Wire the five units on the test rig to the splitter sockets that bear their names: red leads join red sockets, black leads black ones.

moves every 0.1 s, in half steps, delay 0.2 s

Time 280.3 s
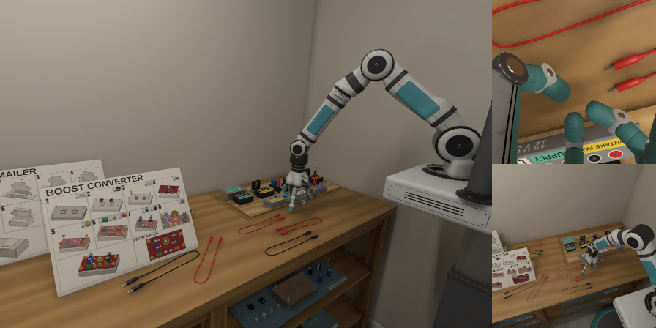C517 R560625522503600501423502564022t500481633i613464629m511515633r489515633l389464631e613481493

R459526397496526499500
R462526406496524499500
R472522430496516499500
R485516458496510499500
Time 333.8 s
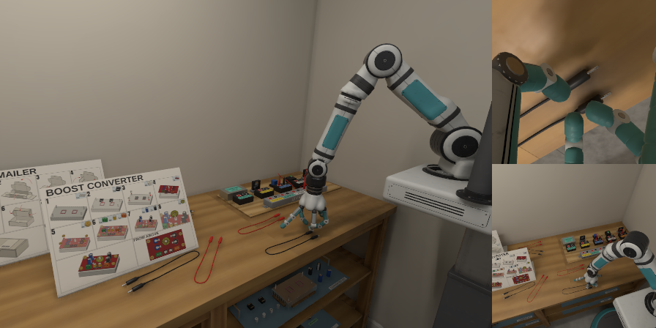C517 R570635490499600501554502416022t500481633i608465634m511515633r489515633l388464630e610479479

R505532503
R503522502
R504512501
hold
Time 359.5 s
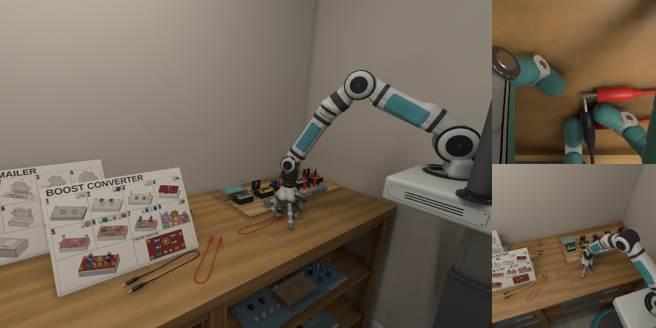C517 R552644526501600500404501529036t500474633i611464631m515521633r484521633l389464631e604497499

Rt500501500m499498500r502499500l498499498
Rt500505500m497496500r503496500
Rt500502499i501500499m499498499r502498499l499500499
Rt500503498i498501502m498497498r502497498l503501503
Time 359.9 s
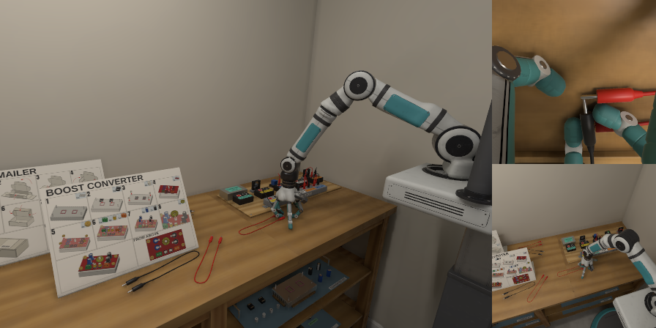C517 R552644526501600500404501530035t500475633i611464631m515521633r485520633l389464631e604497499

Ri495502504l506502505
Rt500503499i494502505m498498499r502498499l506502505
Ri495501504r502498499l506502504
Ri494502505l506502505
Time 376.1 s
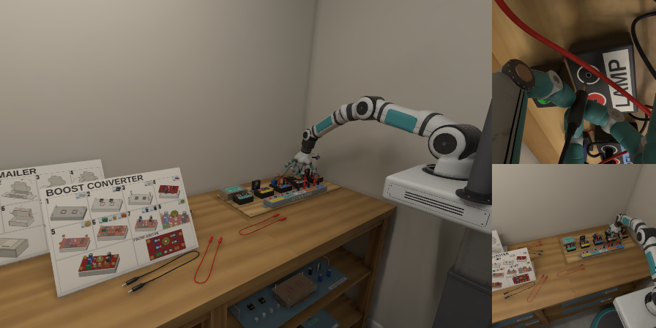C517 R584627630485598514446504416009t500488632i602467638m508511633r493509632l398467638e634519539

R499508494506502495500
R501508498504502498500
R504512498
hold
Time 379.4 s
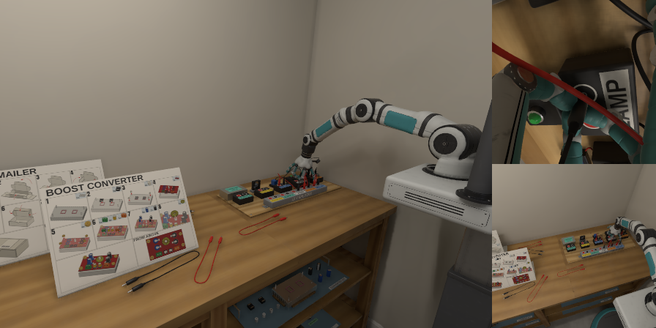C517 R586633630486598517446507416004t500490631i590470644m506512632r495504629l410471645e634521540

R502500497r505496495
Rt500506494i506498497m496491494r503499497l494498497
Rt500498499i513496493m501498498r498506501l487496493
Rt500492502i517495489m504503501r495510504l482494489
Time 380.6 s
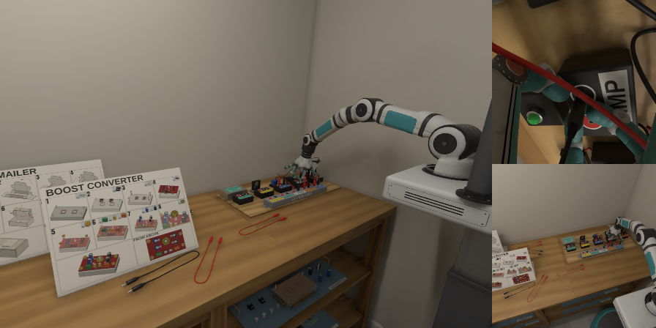C517 R586632630486598517446507416022t500481633i612464630m511515633r489515632l387464629e634521539

R505468496
R501482498
hold
hold
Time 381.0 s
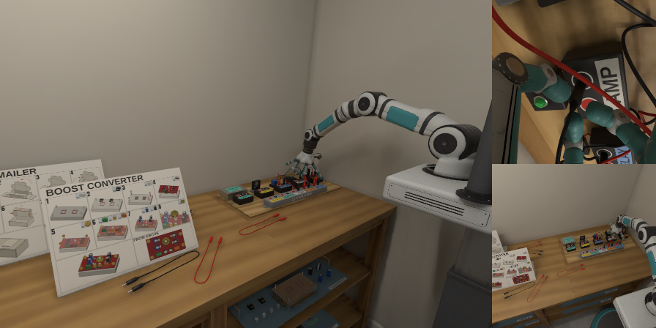C517 R587625629486598517446507416021t500481633i613463629m511515632r489515632l387464629e635515538

hold
hold
hold
hold
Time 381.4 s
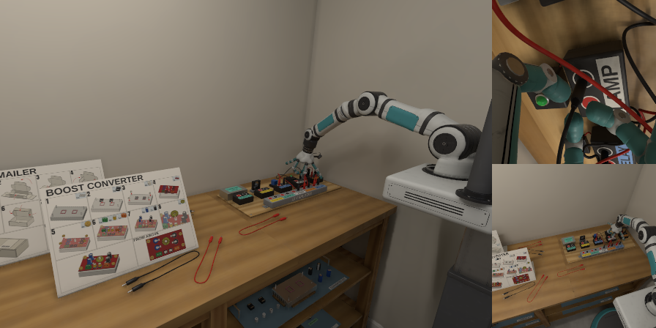C517 R587625629486598517446507416021t500481633i613463629m511515632r489515632l387464629e635514538

hold
R502498501t500502500m499499500r501499500
Rt500505500m497496500r503496500
hold
R501498498t500505500m497496500r503496500
Rt500505500m497496500r503496500
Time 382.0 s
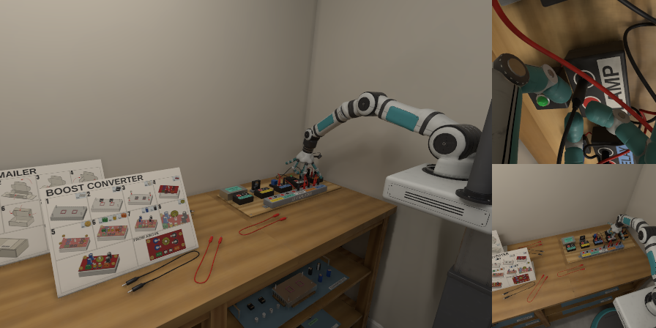C517 R587625630486598517446507416019t500483633i613463629m511514633r490514632l387464629e635515538

Rt500505500m497496500r503496500
Rt500505500m497496500r503496500
Rt500501500m500500499r503496500
Rr504495501
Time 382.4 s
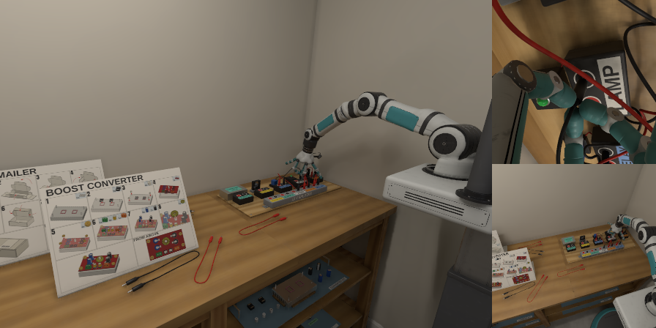C517 R587625630486598517446507416007t500490633i613463629m508510633r493509633l387464629e635515538

Rt500504497i499500501m497496497r503497497
Rt500509493i497501503m494493494r505494493l503501503
Rt500514489i495502505m492489491r507491488l506502505
Rt500511491i494502505m493491493r506492491l508502506
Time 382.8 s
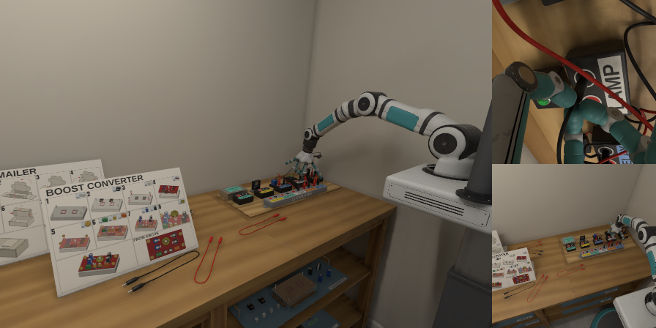C517 R587625630486598517446507416005t500490634i613463629m508510633r494507635l387464629e635515538

R504500498i494502505m494492494l507502505
R505504496i494502505l506502505
R504510498t500511491i494502505m493492493r507492491l506502504
R504516498i494502504m493491492l506502504
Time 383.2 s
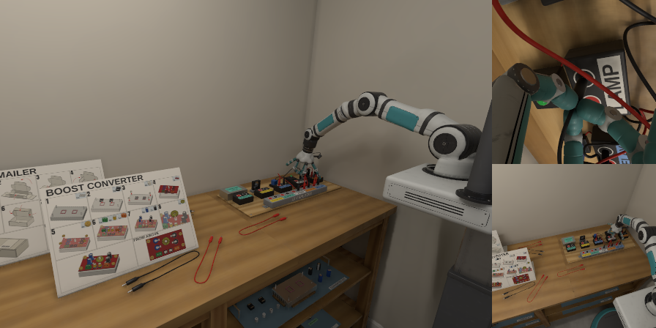C517 R587625629486598517446507416003t500492633i607465634m507508632r494507633l395466636e635515538

R504522498t500512490i494502504r508491490
R504526498i495502503l506502503
R501530498t500513489i494502504m492490491r508490490l506502504
R501532498i494502503r509489490l507502504
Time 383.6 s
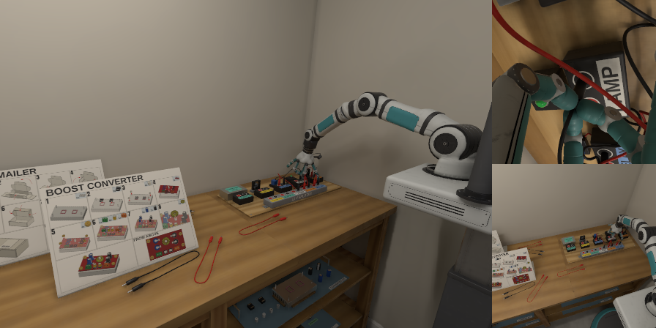C517 R587626629486597517446507416003t500492633i600468640m506508632r493507633l401468640e635515539

R504534498
hold
Ri496501502l502501501
hold
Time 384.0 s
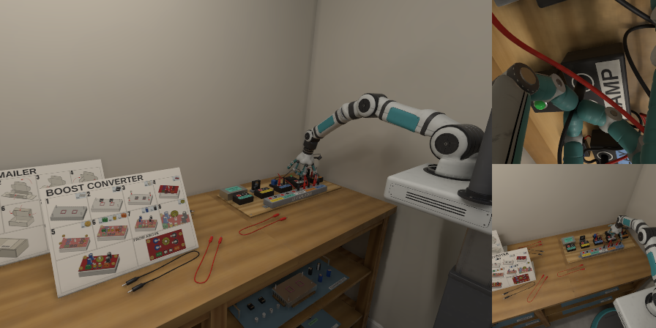C517 R587627629486597518446507416004t500492632i593470643m507509631r493508632l409470644e635517539

R504530498
R504518498
R502506497r509490490l501500500
R502502497t500507493i506498497m495494495r505494493l495498497
R501498496t500497498i515495491m501502499r499502498l487496492
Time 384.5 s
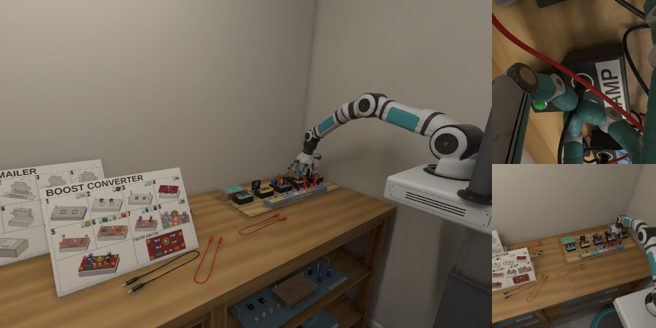C517 R587627629486597518446507416004t500492632i589471645m506509631r493508632l410471645e635516539

R501494496t500489501i518494489m505507501r495508500l478493485
R501488496t500497501i516495489m501501502r500502501l484495489
R501480498t500496502i511496491m502503502r499503502l488496491
R501478498t500496501m502503501r498503501
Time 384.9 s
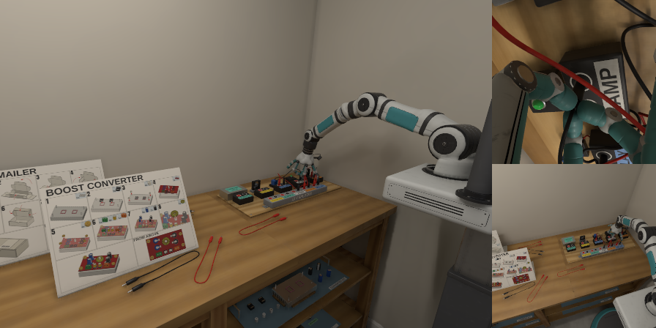C517 R587627629486598517446507416008t500489631i601467639m507510631r492509631l399467638e635515538

R501468498t500491500m505507500r495507500
R501456498t500489500i503499497m506509500r493509500
R503448499t500489500m507510500r493510500
R504452498t500489501m507510501r492511501
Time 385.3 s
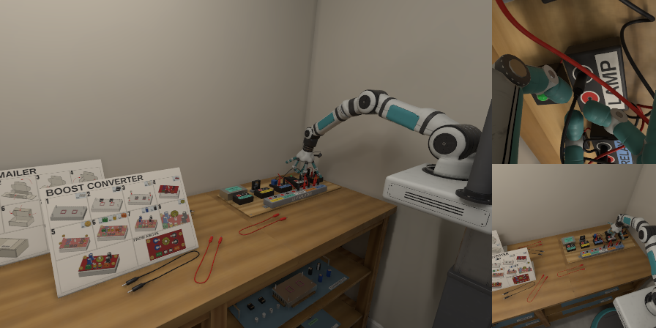C517 R587622629486598517446507416020t500482633i611464631m511514633r490514633l387463629e635512537

R501462498
R501476498r497504501
R501488498
hold
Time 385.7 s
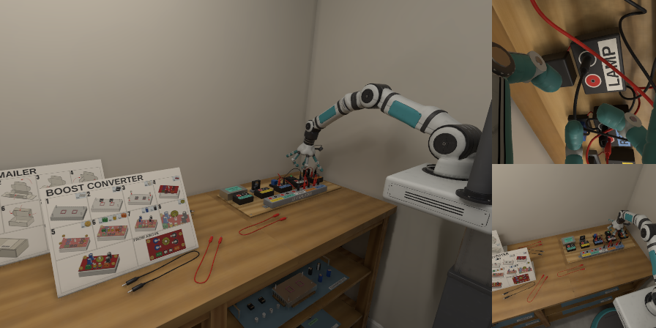C517 R587613629486598517446507416047t500468634i611464631m518525633r481526633l387463629e636506536

hold
R498490489500496500500t500502499i501500499m499498499r501498499
R492482473499492497500t500506499m497495499r503496499
R477480445501484496500t500509499m495493499r505493499
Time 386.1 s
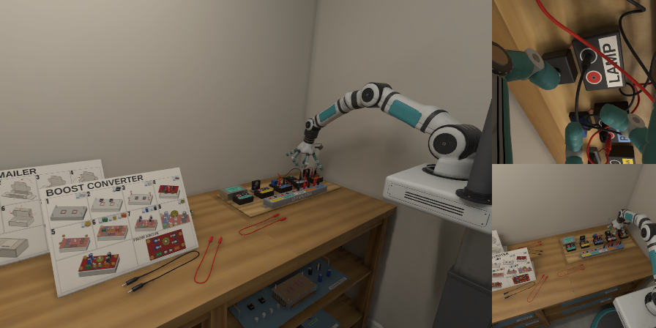C517 R587611629486598517446507416050t500467634i611464630m519527634r480527634l387463629e636505535

R464484418501474496500t500510499m493491499r506491499
R456492400502468494500t500507500m497496500r503496500
R453500391500466493500t500505500m497496500r503496500
R451504387500464493500t500502499m499499499r501499499
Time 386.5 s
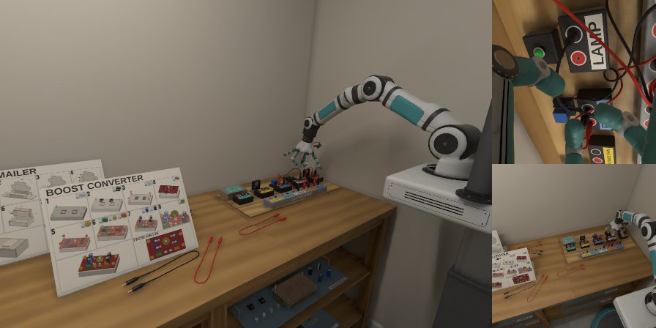C517 R582608618487598516456508410035t500475633i610464632m515521633r485521633l387463629e634497530

R453504388500464493500t500506496i500500499m497496497r504495497l502501502
R452504390500464493500t500501500i503499497m499498500r502498500l501500500
R452506390499464494500t500503498i502500498m498497498r502497498l501500501
R453508388499464494500t500497502i504499496m501501501r500501501l499500499
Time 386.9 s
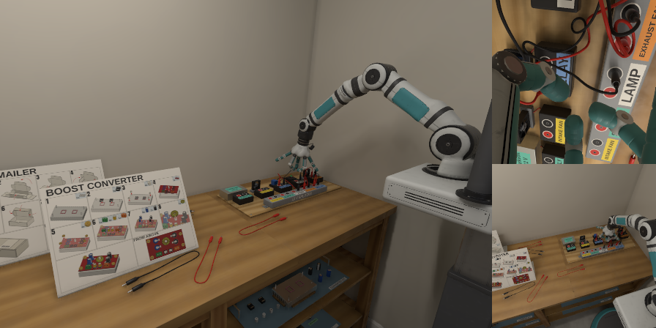C517 R572609594488598514482511402025t500481631i610464632m512517632r487517632l387463629e629487519

R454512389499464494500m500500501r500500501
R455518392499464494500t500498502
R455526395498464496500m500500501l498499498
R454536396498466496500
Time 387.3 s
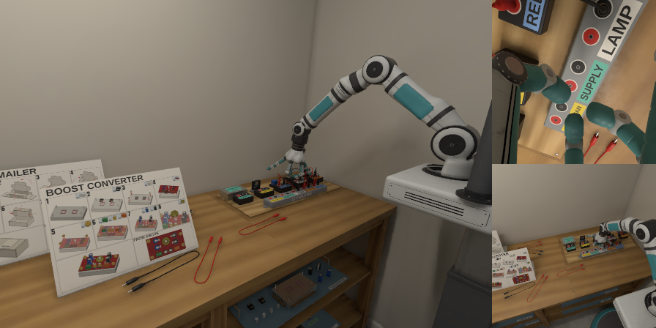C517 R561611570490599511509512401023t500481632i609465633m512516631r489516632l388464630e623483509

R457542396498466496500
R456544398499466497500l499500499
R458546401499468497500
R465552413499472497500
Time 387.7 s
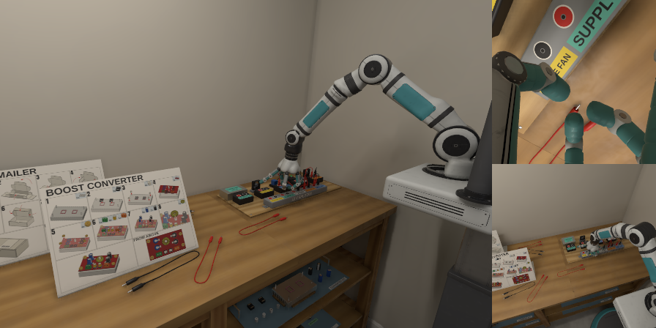C517 R551619548491599508535510407023t500480633i609465633m512516632r489516633l387463629e616484502

R472554430498476499500
R486550457498486499500
R493538481500494500500
R499518494
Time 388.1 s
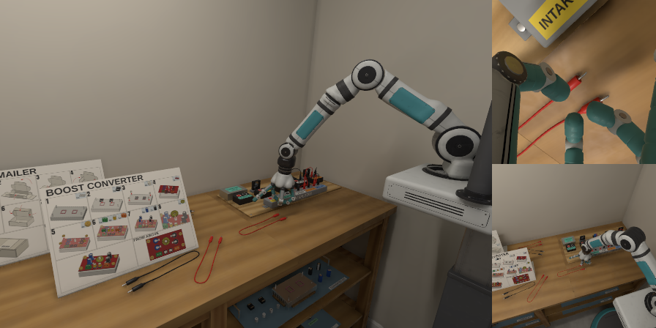C517 R543630529492600506554509416023t500480633i609465633m512516632r489516633l387464629e607490495

hold
hold
hold
hold
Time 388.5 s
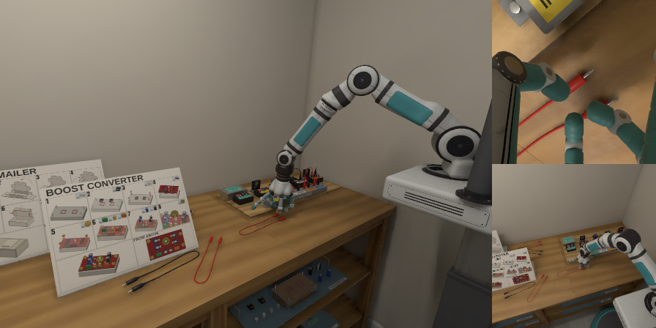C517 R542635526492600506556509418023t500480633i609465633m512516632r489516633l387464629e604493495

hold
hold
R503498502
hold
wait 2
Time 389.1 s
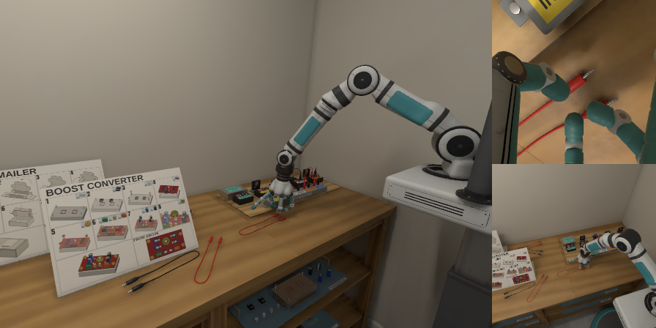C517 R542635527492600505556509418023t500480633i609465633m512516632r489516633l387464629e604493495

R501514498
R498532499
R498538499
R498532499
R501520498
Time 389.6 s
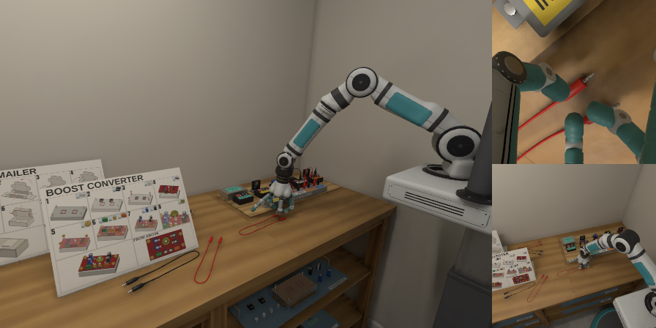C517 R542639527492600505556509418023t500480633i609465633m512516632r489516633l387464629e603496496

R503510499
R503502499
hold
Rt500502500m499500501r501499500
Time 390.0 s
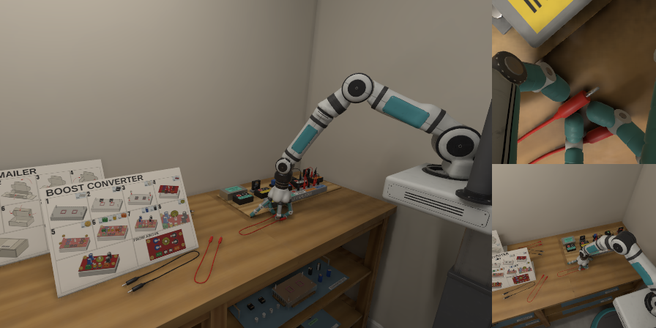C517 R541644527492600505556509418023t500480633i609465633m512516632r489516633l387464629e601500496

Rt500505500m497497501r503496500
hold
Rt500505500m497497501r503496500
Rt500505500m497497501r503496500
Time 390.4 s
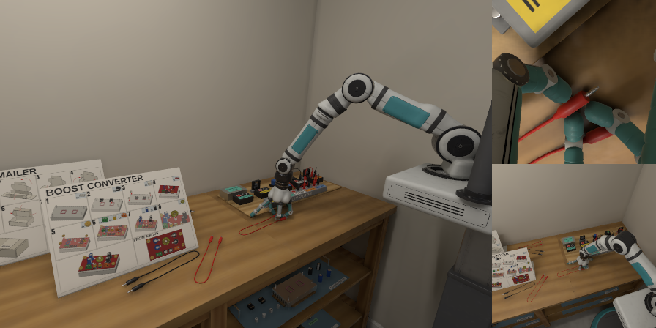C517 R541644526492600505556509418018t500483633i609465633m510514632r490513632l387464629e601500496

Rt500500499m498496501r501500500
Rt500499500m497496501
Rt500503498m500499499r501498498l501500501
Rt500505498i501499499l504501503
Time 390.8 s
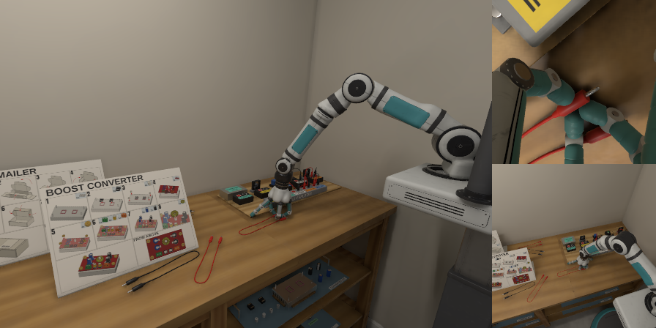C517 R541644526492600505556509418011t500486633i609465633m507510633r492511633l387464629e601500496

Ri499500500l505501504
Ri499500501l505501504
Rl506502505
hold
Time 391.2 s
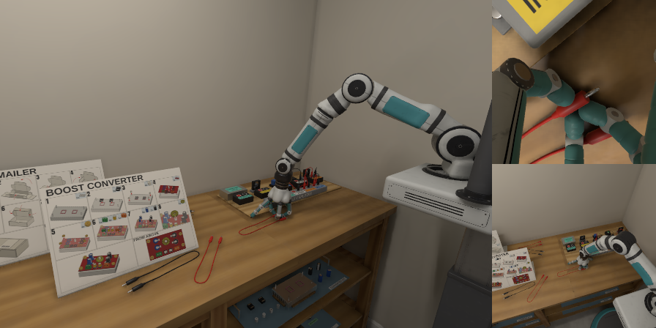C517 R541644527492600506556509418010t500487633i608465634m507510632r492511632l391465633e601500496

Ri499500501l505502504
R503496499
R503490499
R503474499
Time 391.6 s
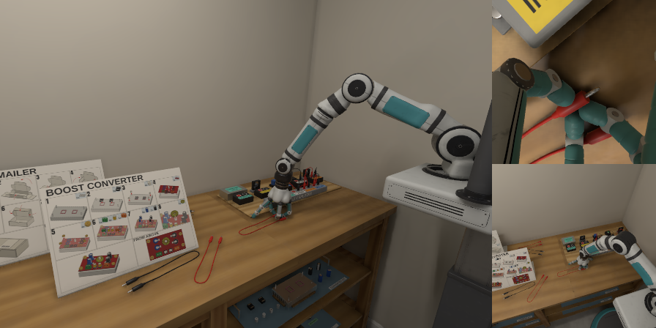C517 R541644527492600506556509418010t500487633i608465634m507511632r492511632l397466637e601500496

R503454502499502502500
R510432510498510499500
R520418521498520499500
R536428544501542498500
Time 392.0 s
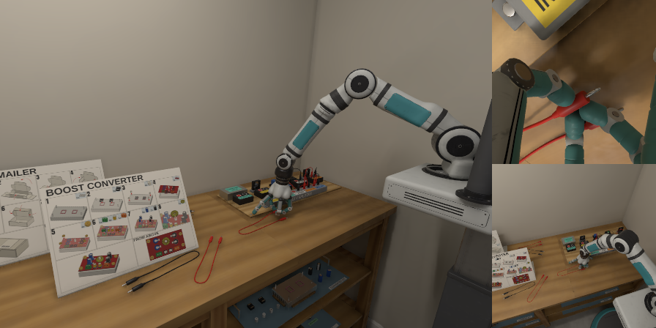C517 R541637527492600505555509417011t500487633i607465634m507511632r492511632l398467638e603496496

R552448562501562498500
R562470576502576497500
R566484581502582497500
R569494583504584498500
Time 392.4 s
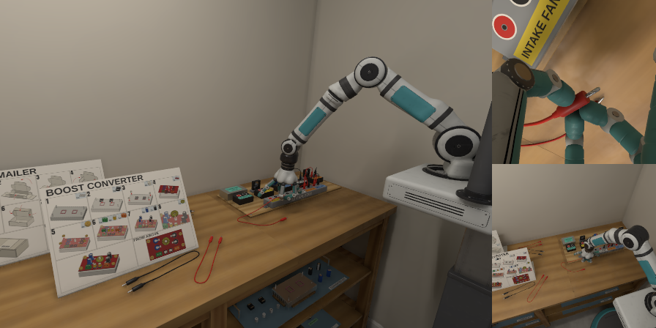C517 R550624537495600508523509403011t500487633i607465634m507511632r492511632l398467638e611486497

R568500582507582500500
R558516568507570500500
R545528552507554500500
R526534530504532501500
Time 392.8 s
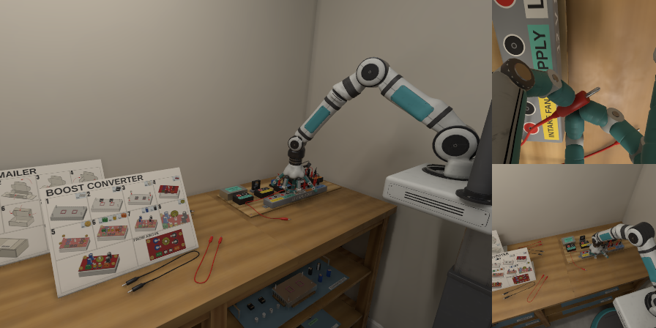C517 R564624555502599512464511408011t500487633i607465634m507511632r492511632l398467638e616486505

R513532513503514499500
R505528503
R503526499
R502522497
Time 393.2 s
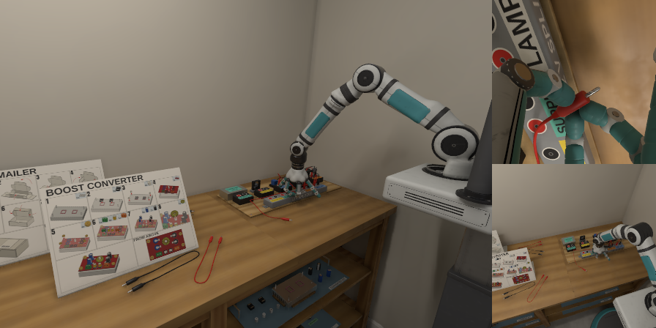C517 R568631561505599513445514417011t500487633i607465634m507511632r492512632l398467638e616491510

R502516497
R502514497
R503518495t500502499m499497498r499498500
R505520496
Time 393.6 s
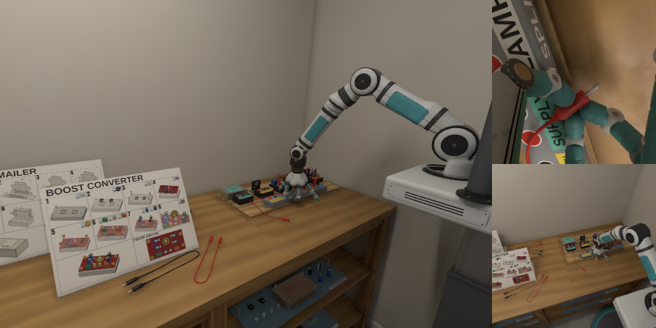C517 R568635561505599514445514417010t500487633i607465634m508511633r493511631l398467638e614494511

R504516498
R504504498
R505492496
R506466495500502500500
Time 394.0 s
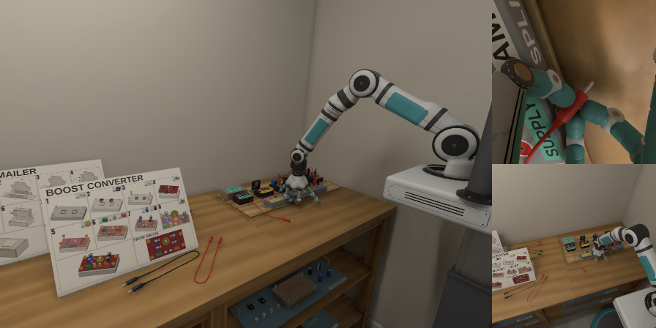C517 R569638560505599514446514417011t500487633i607465634m508511633r493511632l398467638e613495511

R503440495500506500500
R489418509502514501500
R474410528501526503500
R452424550502542504500
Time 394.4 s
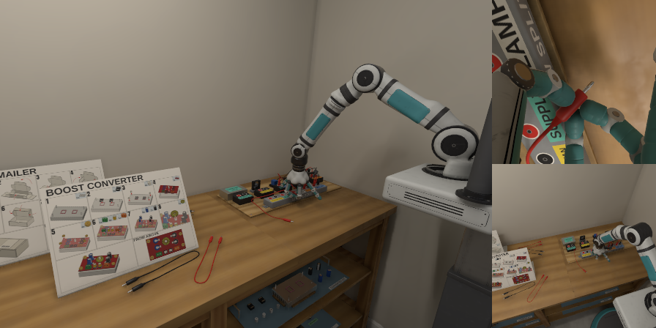C517 R569630559505599514443514419011t500487633i607465634m508511633r492511633l398467638e615491509

R436448565503554502500
R428482570505560503500
R432510568507558504500
R452544550505542503500
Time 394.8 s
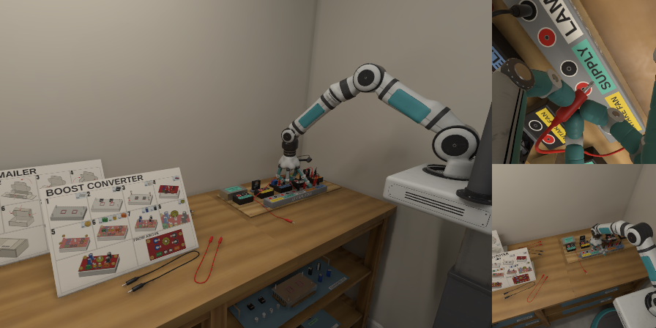C517 R557616571508599514419514442011t500487633i607465634m508511633r492511633l398467638e616490509

R473566530503524502500
R489564512503512502500
R499548502
R504532498
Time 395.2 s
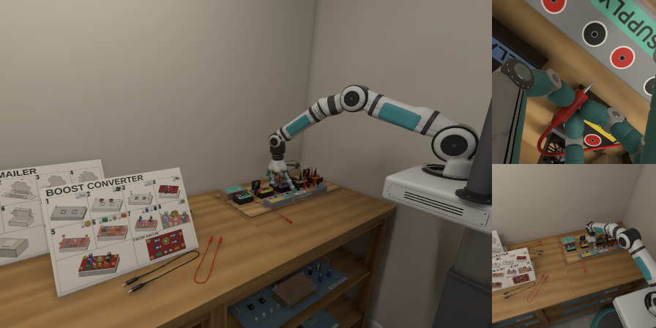C517 R548627580510598514407515467011t500487633i607465634m508511633r492511633l398467638e608509515

R505524496
R506512492
R507502486
R510492482
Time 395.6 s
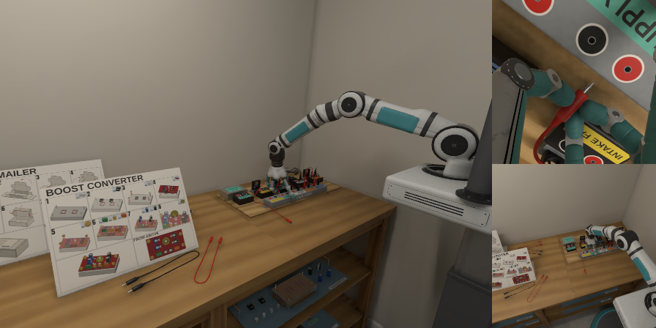C517 R548634579510598515406514468011t500487633i607465634m508511633r492511633l398467638e607515516

R510488482
R508486484
R508488484
R506484492
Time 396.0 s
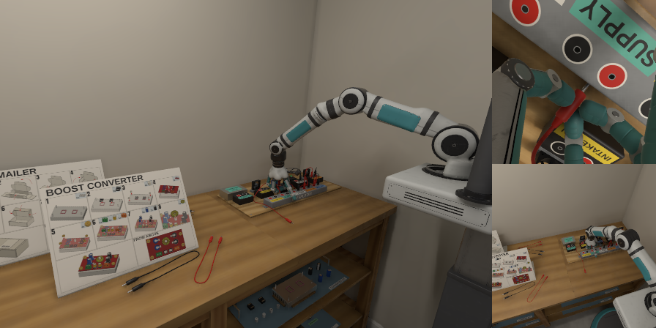C517 R549633576510598515406514468010t500487633i607465634m507510632r492511633l398467638e607511515

R503476499m500501500r501498498
R503468499
R504458501
R515442506501510503500
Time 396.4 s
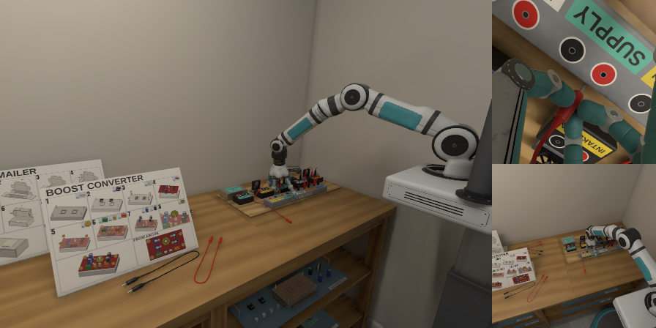C517 R549629575510598515406514468009t500488633i607465634m507509631r491511632l398467638e608508514

R533430512502522504500
R559436523507542507500r502498499l501500500
R578454531511558512500
R580478532511560512500
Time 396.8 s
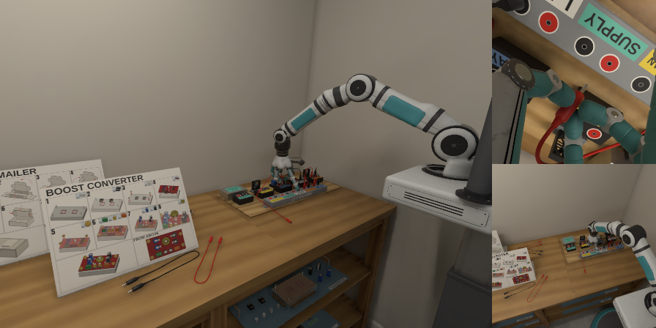C517 R554617576509598515403512479009t500488633i607465634m507510631r491511632l398467638e612499512

R565498525508550510500
R540524515505530506500
R519540508503514502500
R506550502
